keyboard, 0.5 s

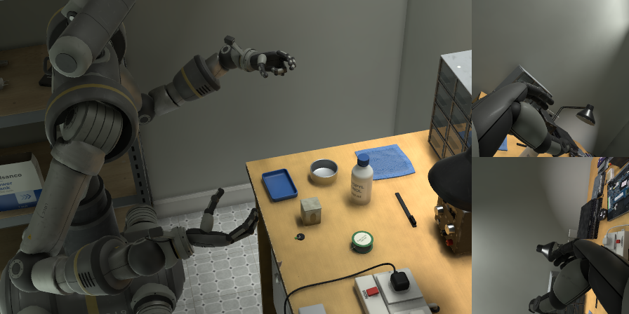R -61 959 970, 55 -49 67, 83 29 -47, 64, tips 13 1 105, 18 78 106, 3 78 105, -10 78 102, -24 79 90. L 43 1058 1571, 22 -7 -97, -95 21 -23, 58, tips 13 -4 105, 20 -75 105, 5 -75 105, -8 -34 55, -18 -32 50. Camera 1352, -4 65 76, 100 6 0

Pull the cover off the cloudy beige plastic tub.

L> d49 f5 s35 i3 j1
